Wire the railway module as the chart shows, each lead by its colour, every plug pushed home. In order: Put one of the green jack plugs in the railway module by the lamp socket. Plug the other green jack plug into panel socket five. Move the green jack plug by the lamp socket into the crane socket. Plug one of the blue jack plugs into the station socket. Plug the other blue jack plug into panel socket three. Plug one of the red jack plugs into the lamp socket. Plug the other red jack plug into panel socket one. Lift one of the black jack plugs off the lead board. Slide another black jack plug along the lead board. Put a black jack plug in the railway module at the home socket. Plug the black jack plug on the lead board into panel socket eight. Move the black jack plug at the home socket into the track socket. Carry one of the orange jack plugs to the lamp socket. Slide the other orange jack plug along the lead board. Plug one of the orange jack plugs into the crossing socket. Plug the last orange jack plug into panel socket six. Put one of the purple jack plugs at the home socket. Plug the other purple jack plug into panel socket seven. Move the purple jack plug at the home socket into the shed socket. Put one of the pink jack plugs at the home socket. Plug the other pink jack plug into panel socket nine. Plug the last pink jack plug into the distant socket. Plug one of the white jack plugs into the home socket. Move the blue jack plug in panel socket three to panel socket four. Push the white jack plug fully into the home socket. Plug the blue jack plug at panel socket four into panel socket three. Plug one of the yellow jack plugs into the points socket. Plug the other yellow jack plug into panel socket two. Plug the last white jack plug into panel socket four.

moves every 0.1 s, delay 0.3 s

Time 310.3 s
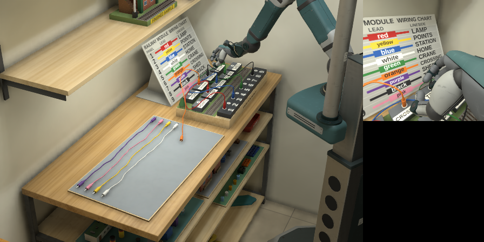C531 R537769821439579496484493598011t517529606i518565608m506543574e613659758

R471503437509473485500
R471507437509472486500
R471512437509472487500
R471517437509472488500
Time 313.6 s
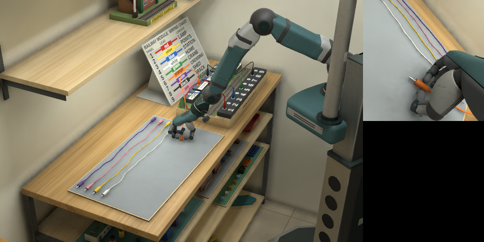C531 R504816736499600495402500519006t517532606i518562608m506543574e577687732

Rt500502500i501495500
Rt500499499i500499499
Rm500500498
R500500500499502501500
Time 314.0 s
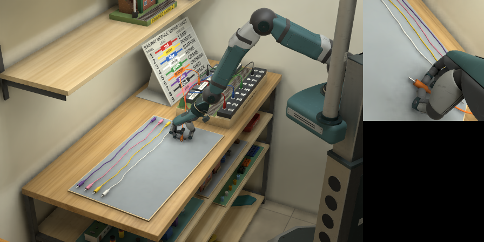C531 R504816736499600495402500519002t517533607i519557609m506543574e577687732

R500500500492511502500t500502500i500498500m500500497
R501501500486520504500
R502502500482524507500
R502502501481525510500t501501499
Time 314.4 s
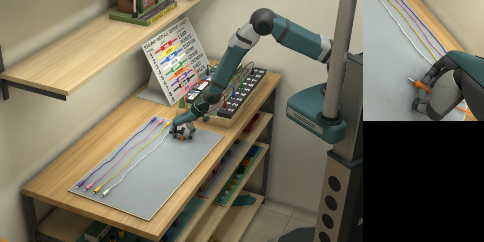C531 R504816736496599488404500529003t517533606i518557608m507544571e577687732

R501502501481524512500
R501502500480523514500
R502502500480521516500
R502503500481519518500
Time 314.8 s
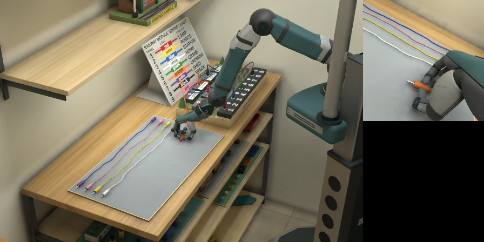C531 R503816735478592469418499557002t518533606i518557608m507543571e576688733

R501503500483515518500
R501503500486511516500
R501502500491506510500
hold
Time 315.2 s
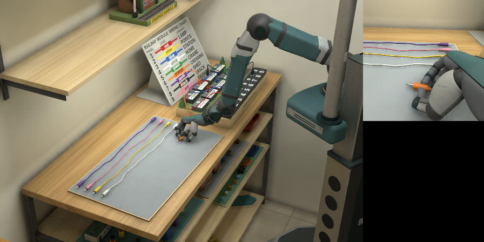C531 R503815735447573457436499577002t518533606i518556608m507543570e573694734

hold
R500494500500500500500t500502499i501497498
R500486500t500505498i501495497m500500499
R500480501501500500500t500506498i501493497m500500497
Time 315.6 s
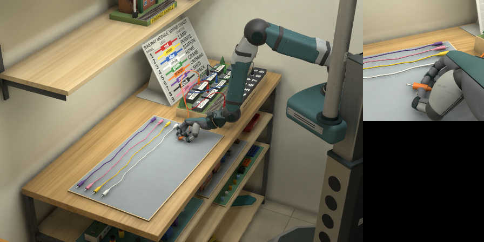C531 R502815735438564455441500581002t518533606i518557608m506544570e572698734

R503477503503499500500t500503499i501496498
R509467512511496499500m500500497
R516455522520493497500m500500497
R521450527525491496500t500504498i500496498m500500497
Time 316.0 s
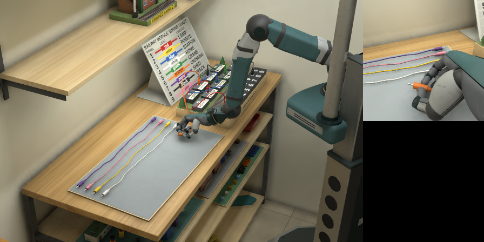C531 R503808735439565456440499580001t518534606i519556608m507544568e575691734

R523450529527490495500t500505498i500495498
R523452530527490494500t500505497i501494497m500501498
R524454532527490493500t500506497
R526460535528491492500t500507497i501493496
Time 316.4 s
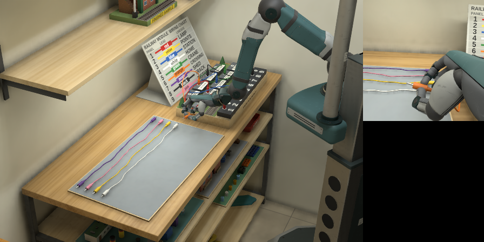C531 R511789746447580473431478569001t518534606i519556608m507544565e588672737

R529466538528492491500i501493496
R532475541527493491500
R534483544527494490500
R535491547526495489500
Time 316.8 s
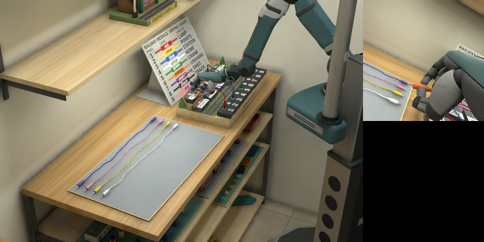C531 R522773761458591500420463547001t518534606i519556608m507545563e605657738

R536496549525496488500
R537499549524496487500
R537499549524496486500
R537500550523497485500
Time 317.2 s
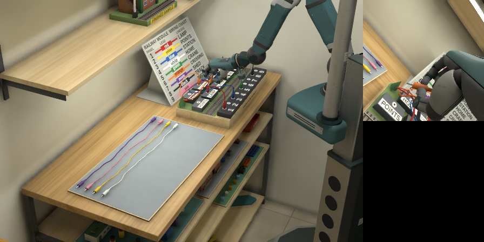C531 R539768783473590535410463524001t518534606i519556608m507545563e615652741

R538500550523497485500
R538501550522497484500
R538502550520498484500
R538506551517500484500
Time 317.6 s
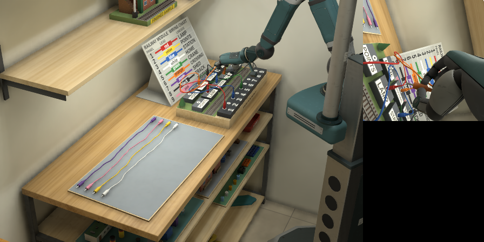C531 R553767801486580559404476510001t518534606i519556608m507545563e620651746

R538512550514502486500
R535521545510504491500
R529529537505506495500
R520531524502505498500
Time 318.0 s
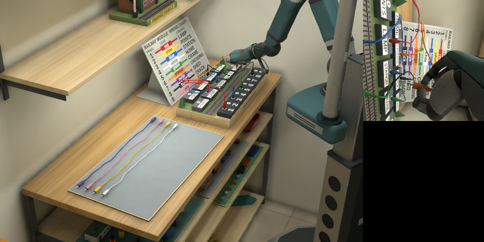C531 R568769821501564577400496505001t517534606i519556608m507545563e622654754

R511530513501503499500
R505529505
R502527502
R500517500
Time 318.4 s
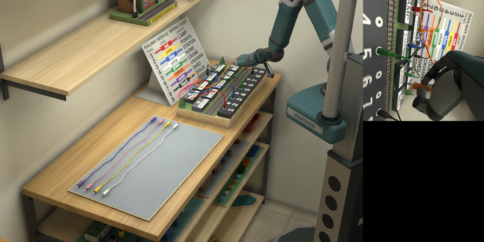C531 R577781832509560579401500511001t517534606i519556608m507545563e618662767

hold
hold
R500500500
hold
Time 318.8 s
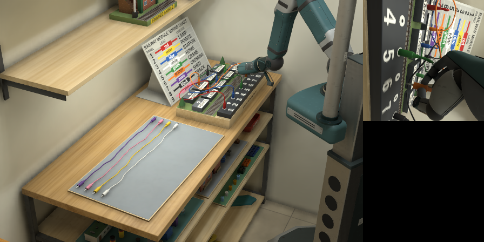C531 R577788832509560580401500512001t517534606i519555608m507545563e615668772

hold
R500504499501502505500
R499509498501503509500
R499511499501503508500
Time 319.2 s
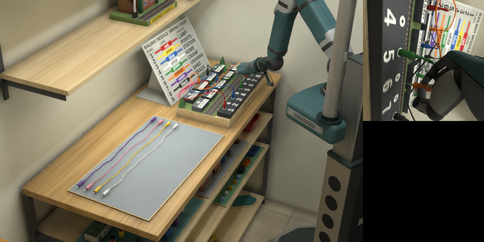C531 R577788832509560579401500512001t517534606i519555608m507545563e615668772

R500508500
R500506500
R500505500
R500505500
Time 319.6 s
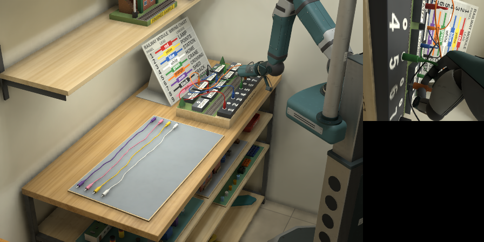C531 R577792832506560580402491515001t517534606i519555608m507545563e612673775

R500504500
hold
R500501499
hold
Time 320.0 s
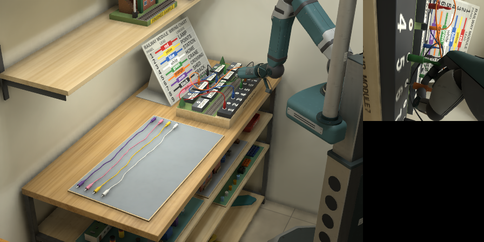C531 R577794832506560580402491515001t517534606i519555608m507545563e611675776

hold
Rt501510495i502491495
R500501500499500500500t502516491i503485491m500500501
R500501500495502500500t503520488i504482487
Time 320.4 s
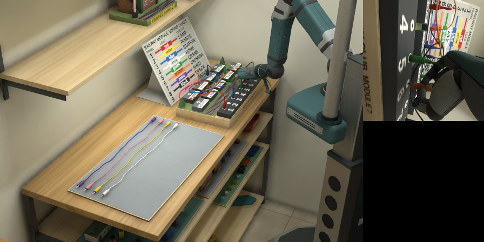C531 R577794831506560580402491515001t517534606i519556608m507545563e611675776

R500502499490504501500m500501500
R500502499487505501500i504481487
R500503500487505500500t503520488m500500499
R500505499491504500500
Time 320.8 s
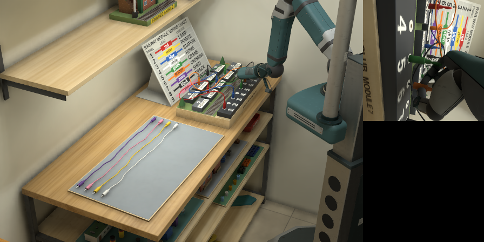C531 R577795831508565575402491518000t517535606i519555608m507545564e612673776

R501506499
R502506499
R503506498
R502507499
